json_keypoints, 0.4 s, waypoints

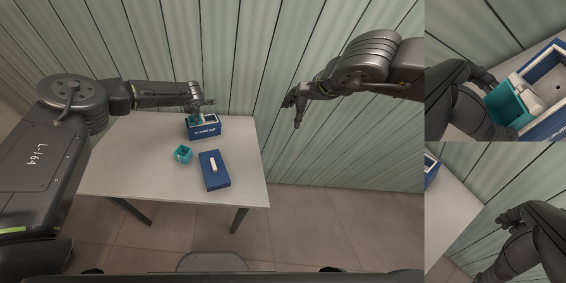R 482 -240 263, 0 0 -100, 100 0 0, 81, tips 13 -10 103, 18 89 104, 3 90 105, -11 90 102, -24 88 86. L 669 77 104, 0 0 -100, -96 -26 0, 57, tips 12 -5 104, 20 -74 106, 5 -74 106, -9 -35 47, -18 -35 43. Base. Camera 133 -2 526, 67 0 -74, -1 -100 0
{"right": {"points": [482.0, -240.2, 383.5, 431.4, -240.1, 263.6, 532.0, -240.2, 263.4], "thumb": [12.5, -10.4, 103.3], "index": [17.8, 89.0, 104.3], "middle": [3.3, 89.6, 105.3], "ring": [-10.5, 89.9, 102.2], "little": [-23.7, 87.8, 85.8]}, "left": {"points": [669.1, 76.2, 223.7, 632.5, 66.6, 103.5, 706.3, 86.8, 103.8], "thumb": [12.5, -4.8, 104.4], "index": [19.7, -74.1, 105.6], "middle": [5.2, -73.9, 105.6], "ring": [-8.6, -34.9, 47.4], "little": [-18.2, -34.6, 43.0]}, "base": [0.0, 0.0, 0.000]}

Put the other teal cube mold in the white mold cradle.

{"right": {"points": [481.5, -240.0, 383.7, 431.1, -240.0, 263.8, 531.7, -240.0, 263.7]}, "left": {"points": [629.8, 87.3, 255.8, 585.3, 64.7, 135.6, 674.4, 111.3, 136.0], "thumb": [12.5, 11.0, 103.5], "index": [19.8, -85.8, 105.6], "middle": [5.3, -90.0, 105.6], "ring": [-8.6, -33.8, 52.6], "little": [-18.3, -33.6, 47.2]}, "base": [0.1, -0.1, 0.000]}
